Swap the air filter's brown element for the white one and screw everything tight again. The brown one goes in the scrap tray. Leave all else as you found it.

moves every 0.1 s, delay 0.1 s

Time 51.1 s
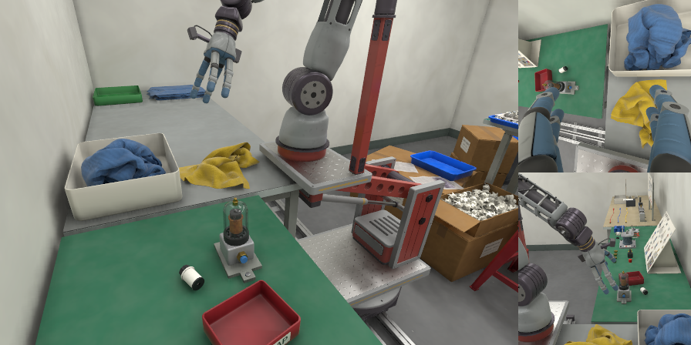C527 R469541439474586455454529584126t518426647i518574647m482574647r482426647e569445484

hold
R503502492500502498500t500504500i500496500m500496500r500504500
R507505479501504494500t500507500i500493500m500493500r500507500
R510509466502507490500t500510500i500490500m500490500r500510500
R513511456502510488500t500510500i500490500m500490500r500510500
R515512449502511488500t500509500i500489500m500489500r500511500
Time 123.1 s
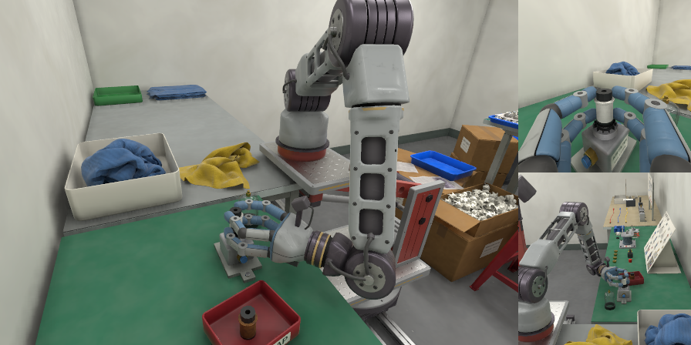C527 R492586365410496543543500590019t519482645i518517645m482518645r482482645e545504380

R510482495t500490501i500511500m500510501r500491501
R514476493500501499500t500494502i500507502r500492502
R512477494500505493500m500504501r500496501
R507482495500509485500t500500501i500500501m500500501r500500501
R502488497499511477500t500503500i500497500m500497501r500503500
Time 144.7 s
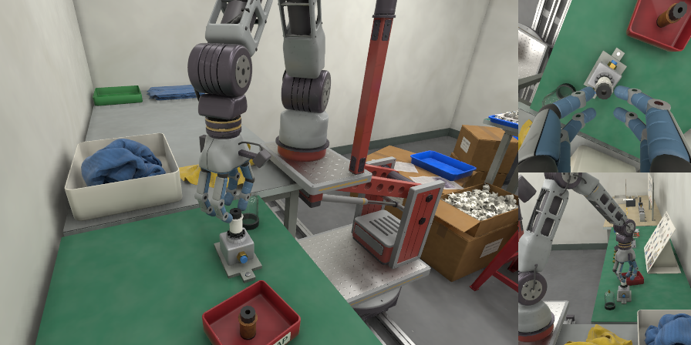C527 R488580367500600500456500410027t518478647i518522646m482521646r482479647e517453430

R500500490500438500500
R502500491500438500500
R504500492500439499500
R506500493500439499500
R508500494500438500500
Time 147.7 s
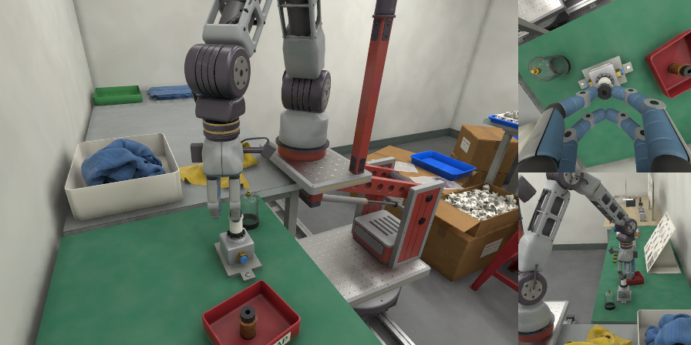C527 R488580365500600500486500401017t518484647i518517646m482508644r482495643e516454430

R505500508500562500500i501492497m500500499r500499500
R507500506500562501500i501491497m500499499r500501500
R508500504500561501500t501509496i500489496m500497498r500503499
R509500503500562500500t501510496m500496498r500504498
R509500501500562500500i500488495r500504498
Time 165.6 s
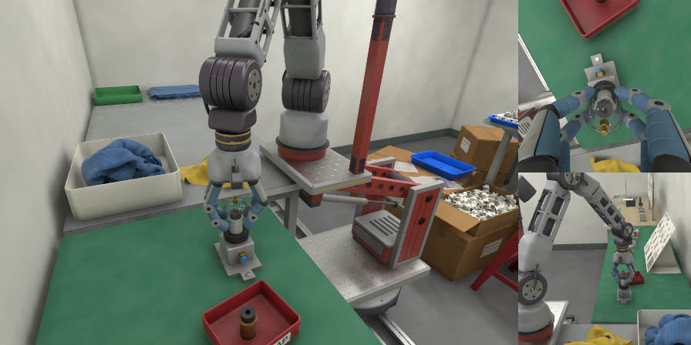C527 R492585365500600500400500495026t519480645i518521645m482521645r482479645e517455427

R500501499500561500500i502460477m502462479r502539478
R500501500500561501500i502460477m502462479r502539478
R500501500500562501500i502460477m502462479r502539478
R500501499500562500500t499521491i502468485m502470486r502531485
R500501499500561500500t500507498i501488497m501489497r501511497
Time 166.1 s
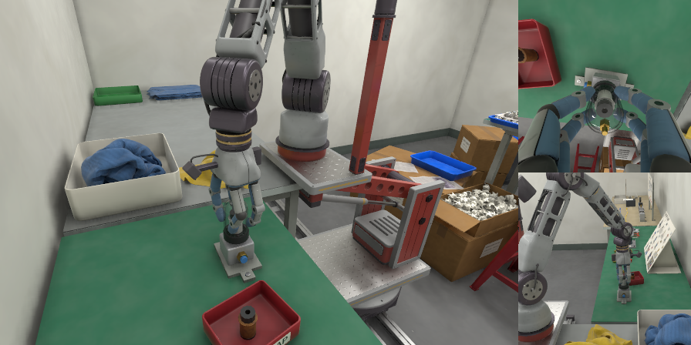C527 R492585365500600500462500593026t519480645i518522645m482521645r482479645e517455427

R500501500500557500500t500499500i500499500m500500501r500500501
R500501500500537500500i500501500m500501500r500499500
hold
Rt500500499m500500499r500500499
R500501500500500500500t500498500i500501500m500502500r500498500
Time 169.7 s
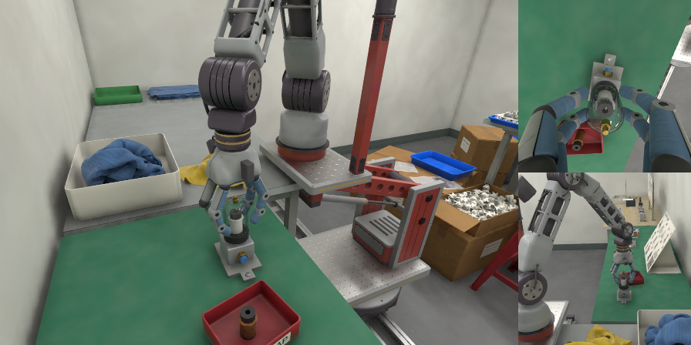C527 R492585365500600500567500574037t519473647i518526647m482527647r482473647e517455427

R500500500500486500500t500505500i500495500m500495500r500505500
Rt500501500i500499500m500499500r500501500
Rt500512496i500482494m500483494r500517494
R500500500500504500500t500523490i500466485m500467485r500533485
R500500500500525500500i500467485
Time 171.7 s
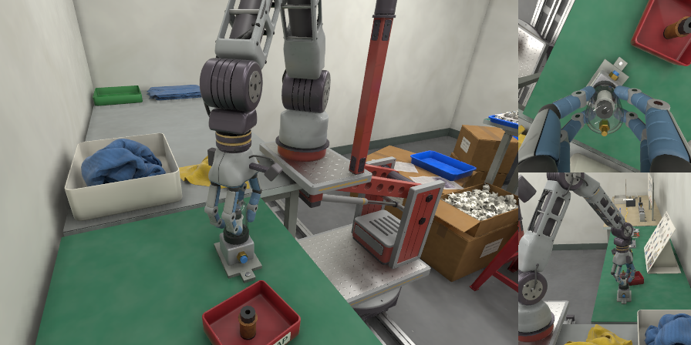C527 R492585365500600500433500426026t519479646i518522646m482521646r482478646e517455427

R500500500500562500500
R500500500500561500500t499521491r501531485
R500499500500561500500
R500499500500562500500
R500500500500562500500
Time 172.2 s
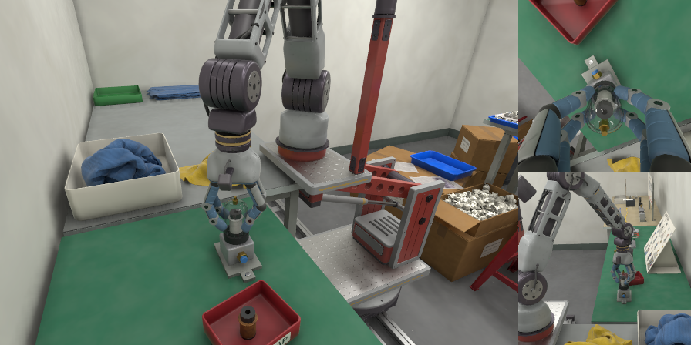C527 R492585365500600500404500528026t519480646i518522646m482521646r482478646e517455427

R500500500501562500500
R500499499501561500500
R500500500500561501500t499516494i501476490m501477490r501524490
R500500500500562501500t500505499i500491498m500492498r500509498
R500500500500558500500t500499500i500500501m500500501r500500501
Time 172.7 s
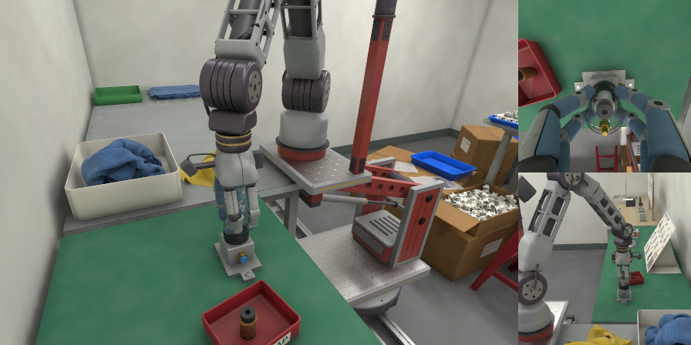C527 R492585365500600500484500599027t520479646i518522646m482521646r482478646e517455427

R500500500500537500500i500501500m500501500r500499500
R500500500500514500500t500499499
Ri500500499m500500499r500500499
Rt500498499i500502499m500502499r500498499
Rt499493501i500506500m500507500r500493500
Rt499491501i500508500m500508500r500492500
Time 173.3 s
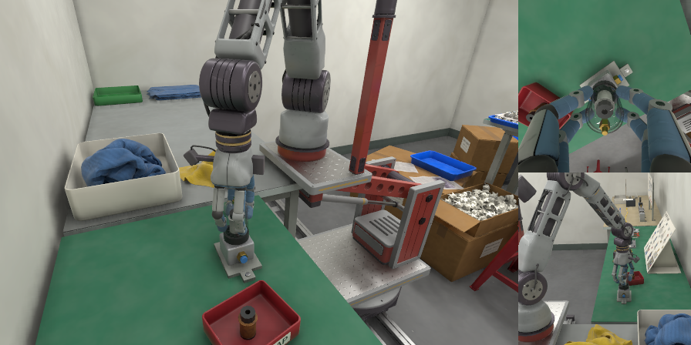C527 R492585365500600500517500599033t520476645i518525646m482525646r482475646e517455427

Rt499494501i500506500r500494500
R500500500500496500500i500503500m500503500r500498500
R500500500500475500500
R500500500500453500500i500499500
R500500500500441500500
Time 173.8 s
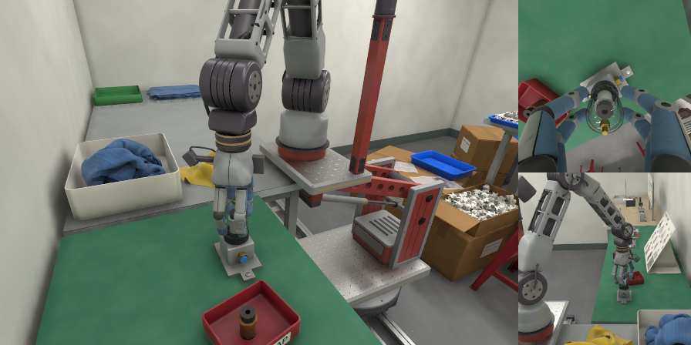C527 R492585365500600500492500600047t519469646i518532646m482531646r482469646e517455427

R500500500500439500500
R500500500500438500500
R500500500500438499500
R500500500500439499500
R500500500500439500500
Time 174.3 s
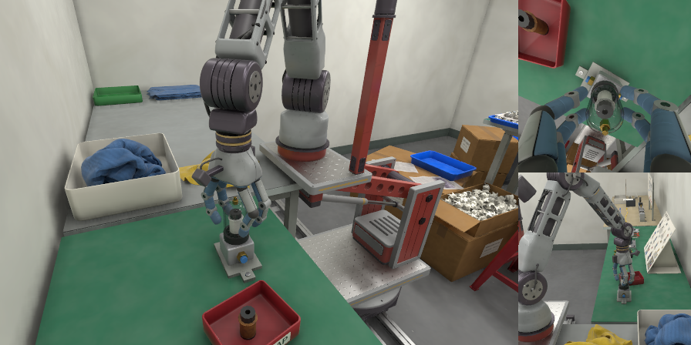C527 R492585365500600500407500537046t519469646i518531646m482531646r482469646e517455427

R500500500500438500500
R500500500500438500500
R499500500500439499500
R500500500500439499500
R500500500500439500500
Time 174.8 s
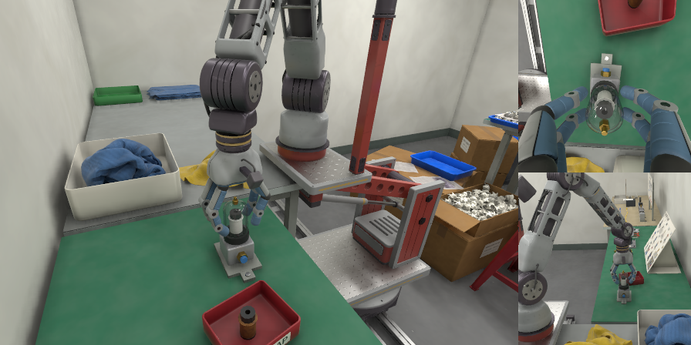C527 R492585365500600500419500441046t519469646i518531646m482531646r482469646e517455427

R500500500500438500500
R500500500500438500500
R500500500500439500500
R500500500500439499500
R500500500500439499500
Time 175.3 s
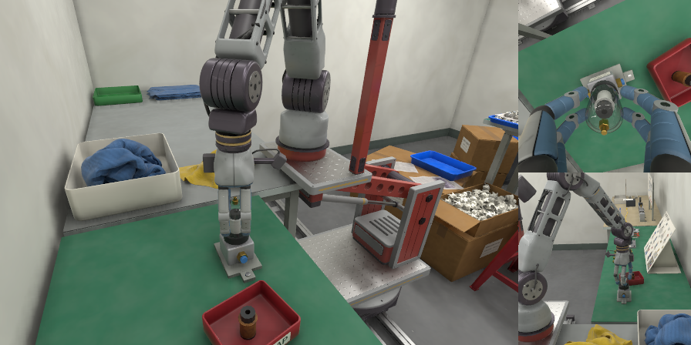C527 R492585365500600500518500402046t519469646i518531646m482531646r482469646e517455427

R500500500500438500500
R500500500500438500500
R500500500500439500500
R500500500500439500500
R500500500500438500500
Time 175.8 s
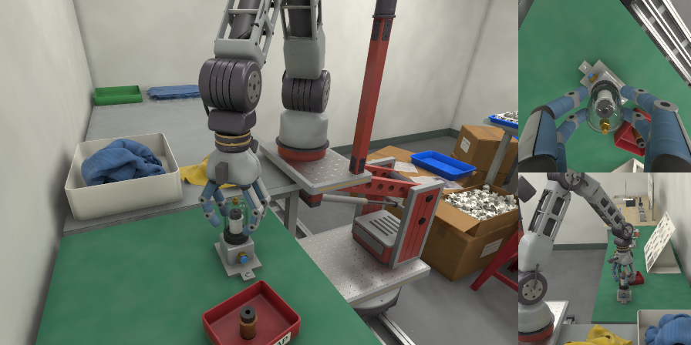C527 R492585365500600500599500485046t519469646i518531646m482531646r482469646e517455427

R500500500500438500500t500502500i500499500m500499500r500501500
R500500500500439500500t500505500i500495500m500495500r500504500
R500500500500443499500t500508500i500492500m500492500r500508500
R500500500500463499500t500510500i500490500m500489500r500511500
R500500500500486500500t500505500i500496500m500496500r500504500
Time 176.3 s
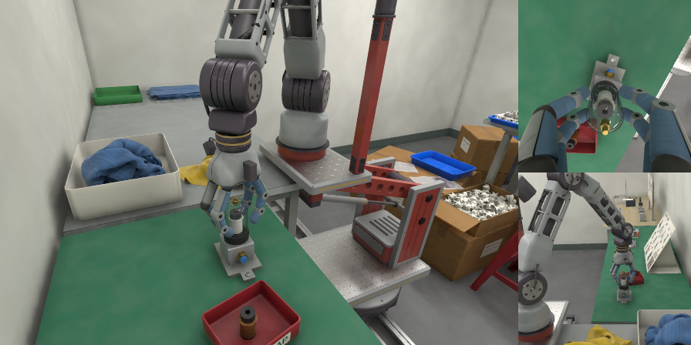C527 R492585365500600500561500579035t519475647i518526646m482526646r482474646e517455427

Ri500501500m500501500r500504500
Rt500506498i500490497m500491498r500509498
R500500500500504500500t500517493i500474490m500475491r500524491
R500500500500525500500t500522491i500468486m500468487r500529487
R500500500500548500500i500470487m500470487
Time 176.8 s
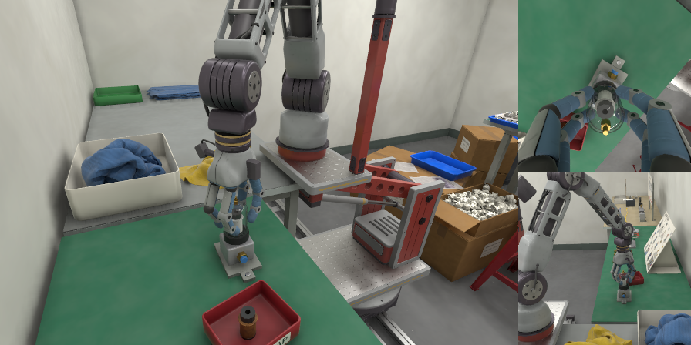C527 R492585365500600500559500581029t519478646i518523646m482523646r482478646e517455427

R500500500500559500500t499520492m500472488
R500500500500561501500i500470487m500471487r500528487
R500500500500562501500t499522490i500468485m500469485r500531485
R500500500500562500500t499524489i500466483m500466483r500533483
R500500500500562500500i500466484m500467484r500533484
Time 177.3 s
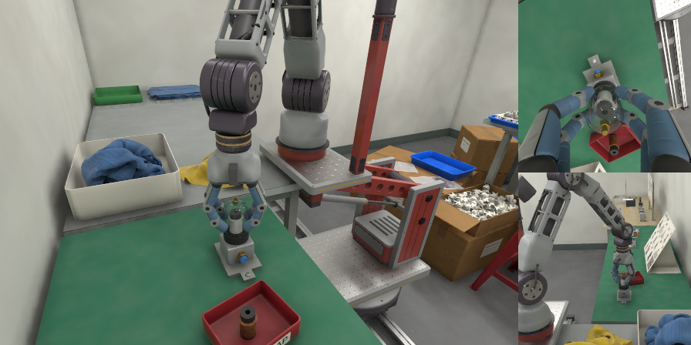C527 R492586365500600500600500494027t519479646i518522646m482522646r482479646e517455427

R500500500500561500500i500467484
R500500500500561500500
R500500500500562500500
R500500500500562500500
R500500499500562500500
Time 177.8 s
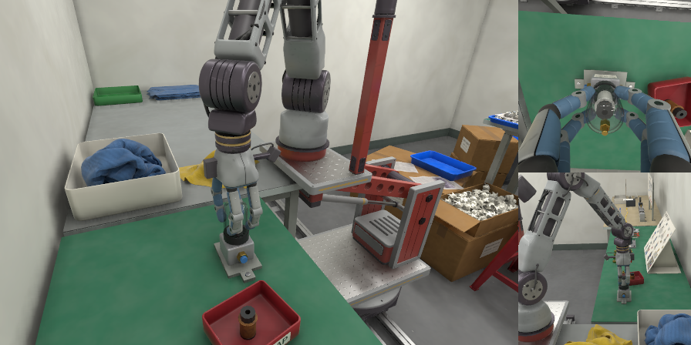C527 R492586365500600500527500404027t519479646i518522646m482522646r482479646e517455427

R500500499501562500500t499523490i500467485m500468485r500532485
R500500499501561500500
R500500500500561501500
R500500500500562501500
R500500500500562500500
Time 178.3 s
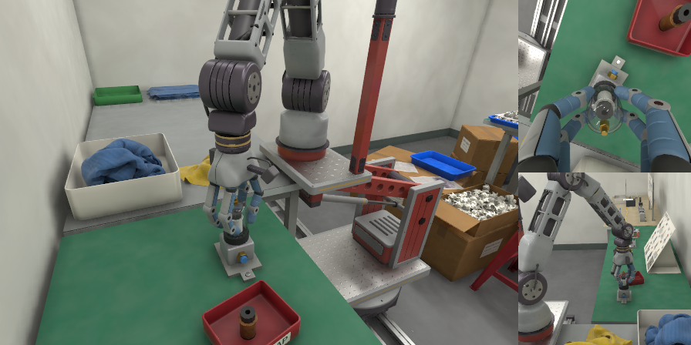C527 R492586365500600500425500434027t519479646i518522646m482522646r482479646e517455426

R500500499500561500500
R500500499500561500500
R500500500500562500500
R500500500500562500500
R500500500500562500500
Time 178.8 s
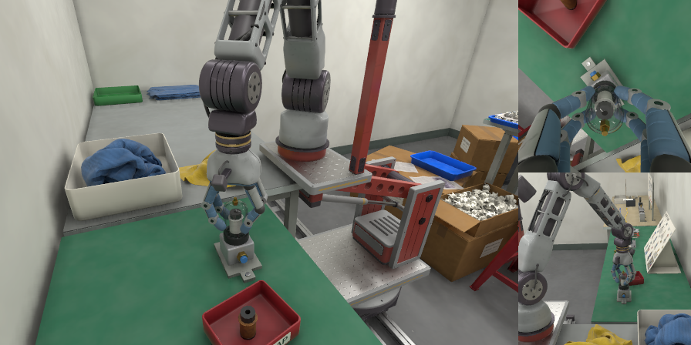C527 R492586365500600500408500539027t519479646i518522646m482522646r482479646e517455426

R500500500501561500500
R500500500501561500500t499517493i500475490m500475490r500525490
R500500500500562501500t500506498i500491497m500491497r500509497
R500500500500558501500t500499500i500500501m500500501r500500501
R500500500500537500500i500501500m500501500r500499500
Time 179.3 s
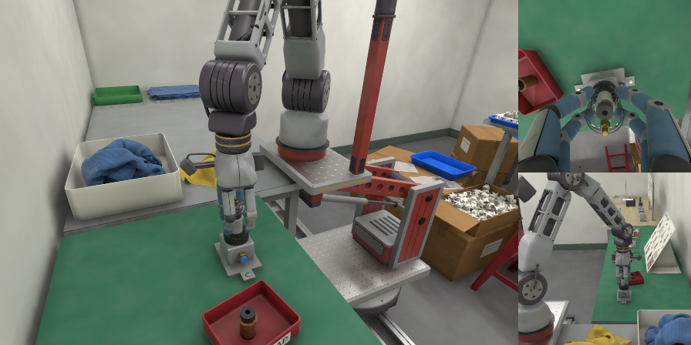C527 R492586365500600500495500600028t519478646i518523646m482522646r482478646e517455426

hold
Rt500500499i500500499m500500499r500500499
R500500500500500500500t500498500i500502500m500502500r500498500
Rt500493500i500507500m500507500r500493500
Rt499491500i500508500m500508500r500491500
Rt499494500m500506500r500493500
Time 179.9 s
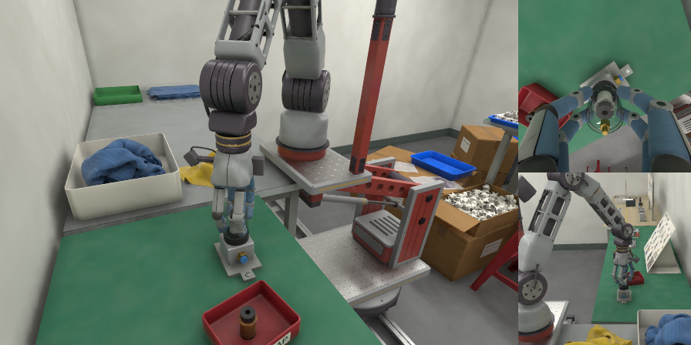C527 R492586365500600500517500599039t519473646i518528646m482527646r482473646e517455426

R500500500500496500500i500502500m500502500r500497500
R500500500500478500500
R500500500500459500500r500501500
R500500500500449500500
R500500500500446500500
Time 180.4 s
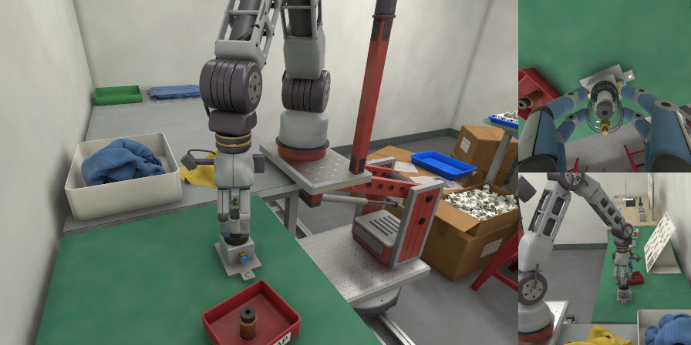C527 R492586365500600500486500599047t518469646i518531646m482531646r482468646e517455426

R500500500500446500500
R500500500500446500500
R500500500500446499500
R500500500500447499500
R499500500500447500500
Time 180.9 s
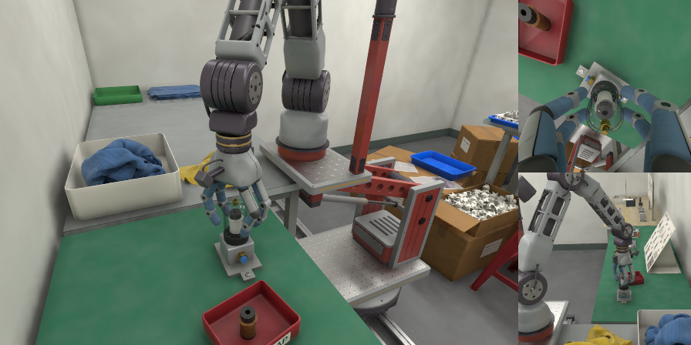C527 R492586365500600500410500543047t518469646i518531646m482531646r482469646e517455426

R500500500500446500500i500499500m500499500r500501500
R500500500500446500500t500504500i500496500m500496500r500505500
R500500500500450500500t500508500i500492500m500492500r500508500
R500500500500468500500t500511500i500489500m500489500r500511500
Rt500503499i500495499m500495499r500505499
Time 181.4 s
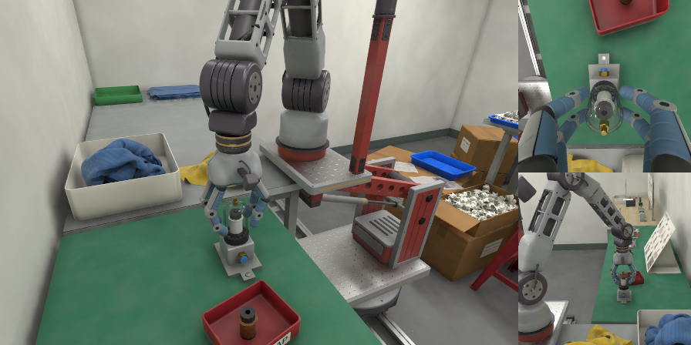C527 R492586365500600500416500445037t518474646i518526646m482526646r482474646e517455426

R500500500500498500500t500512496i500481493m500480493r500520493
Rt500523490i500466484m500466484r500535483
Rt500530486i500458477m500458477r500543476
R500500500500504500500i500460478
R500499500500524500500m500461478
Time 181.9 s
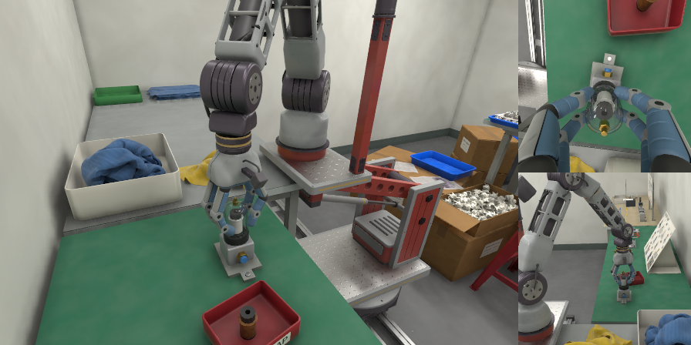C527 R492586365500600500419500442026t519479645i518521645m482521645r482478645e517456426

R500499500500546500500t499527487
R500499500500557500500
R500499500500556500500
R500499500500543500500
R500499500500529500500
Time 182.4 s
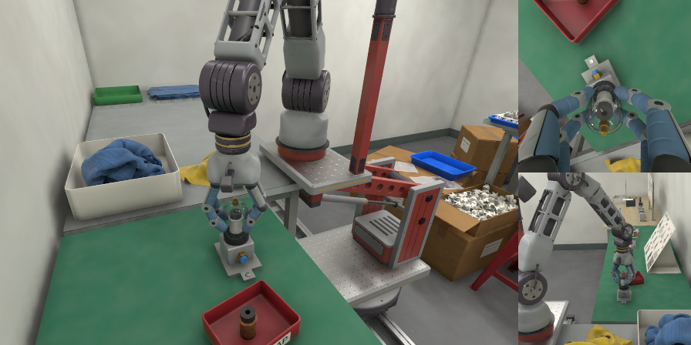C527 R492586365500600500402500521026t519479645i518521645m482521645r482478645e517456426

R500499500500521500500
R500499500500520501500
R500499500500520501500
R500499500500520500500
R500499500500518500500
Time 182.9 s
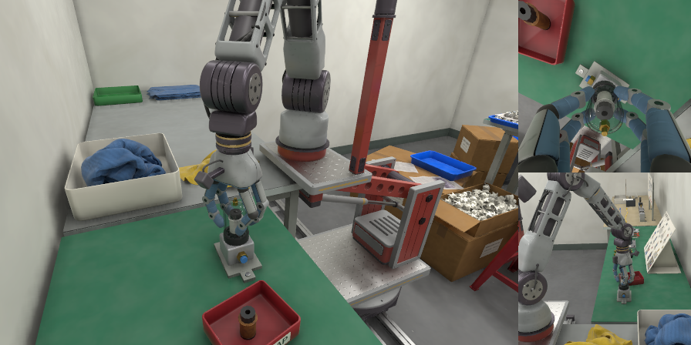C527 R492586365500600500418500557026t519479645i518521645m482521645r482479645e517456426

R500499500500515500500
R500499500500511500500
R500499500500508500500
R500499500500506500500
R500499500500505500500
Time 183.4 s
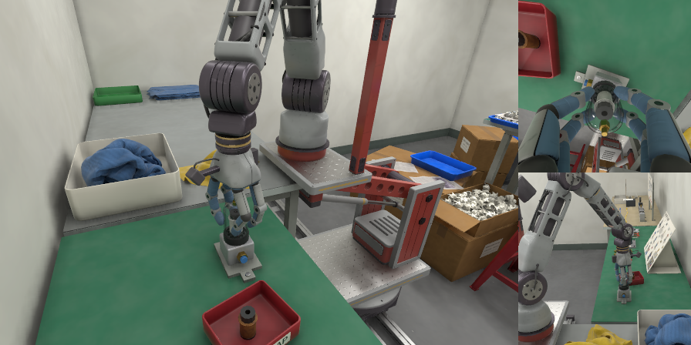C527 R492586365500600500430500572026t519479645i518521645m482521645r482479645e517456426

R500499500500506500500
R500499500500506500500
R500499500500506500500
R500500500500499500500
hold
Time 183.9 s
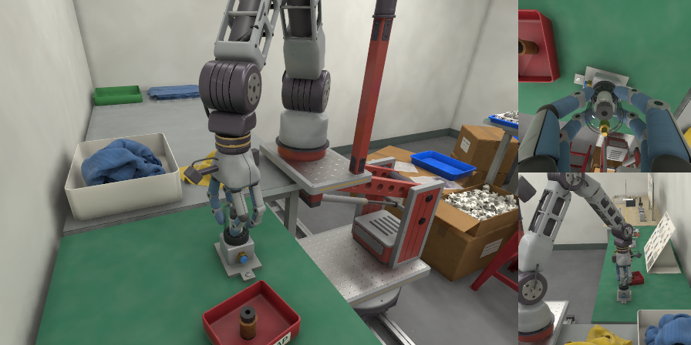C527 R492586365500600500436500576026t519478645i518521645m482521645r482479645e517456426

hold
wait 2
Rt500516494i500477491m500476490r500524490
Rt500502500i500497500m500497500r500503500
Rt500499500i500500501m500500501r500500501
Ri500500499m500500499r500499500
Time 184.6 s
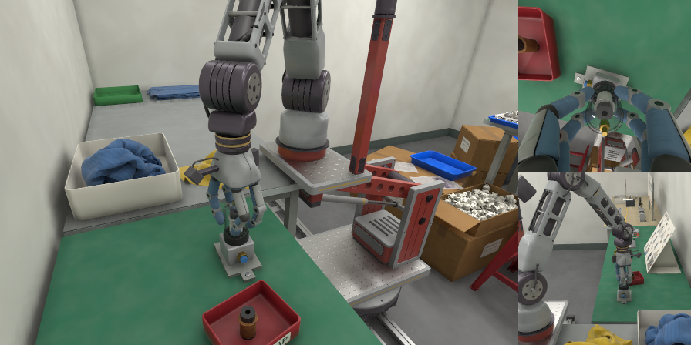C527 R492586365500600500434500575030t519476646i518523646m482523646r482477646e517455426

Rt500500499i500500499m500500499
R500497500t500502499i500498499m500498499r500502499
R500478500t500499500i500501500m500501500r500499500
R501457501499500501500t500499500r500499499
R503445507496500502500t500494500i500506500m500506500r500494499
R506447513492500504500t500489501i500511501m500510501r500489500
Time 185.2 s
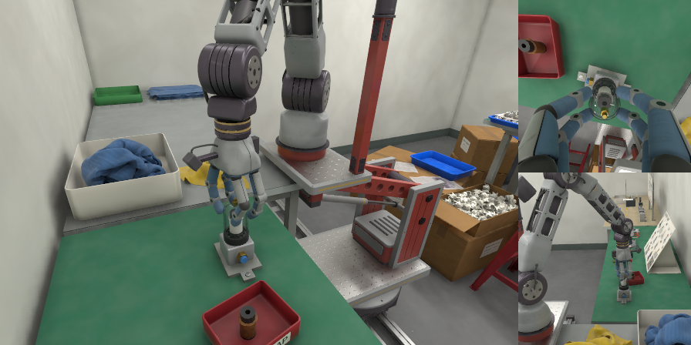C527 R492574365499600499434501575033t519475645i518524646m482525646r482475646e521450436

R509453520487500506500t500487501i500514501m500513501r500487501
R511459523484499507500t500487501i500514501m500513501r500487501
R510467522485499507500t500488500i500513500m500513500r500488500
R508475517489500505500t500490500i500511500m500511500r500489500
R504487510494500503500
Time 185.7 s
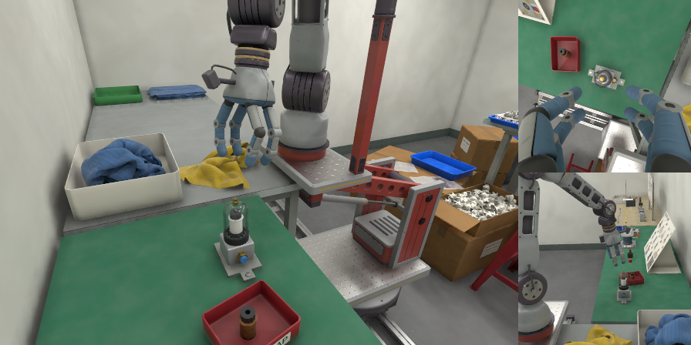C527 R497552375489596474433512573070t519457646i518542647m482542647r482458646e534441467

hold
Rm500502500
hold
hold
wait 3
R500499500
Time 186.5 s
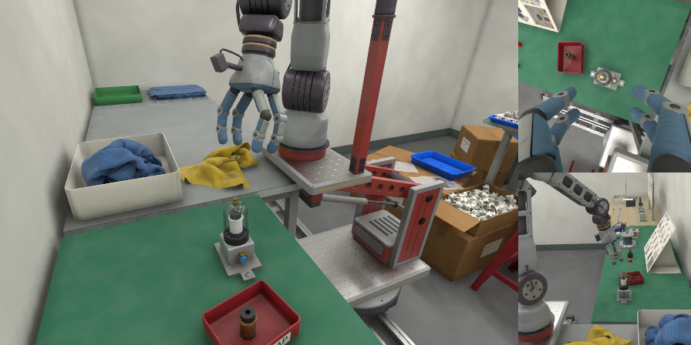C527 R497550376487595471433513573079t519452646i518547647m482548647r482453646e535440469

hold
hold
hold
hold
hold
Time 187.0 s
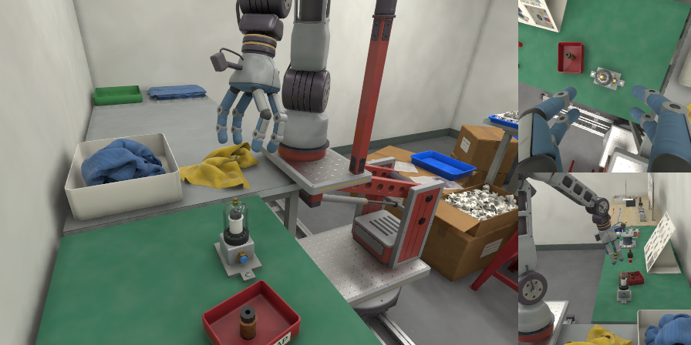C527 R497549376487595471433513573079t519452646i518547647m482548647r482453646e535440470

hold
hold
hold
hold
hold
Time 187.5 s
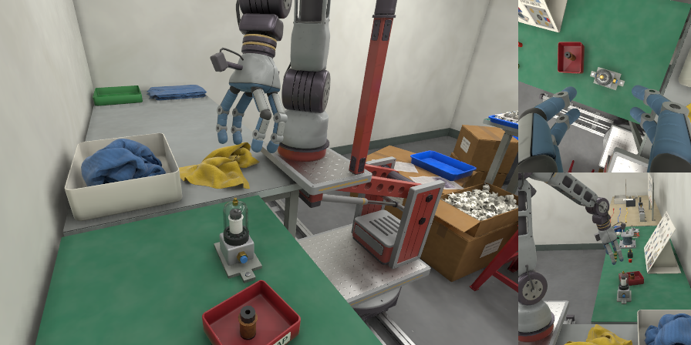C527 R497550376487595471433513573079t519452646i518547647m482548647r482453646e535440470

done
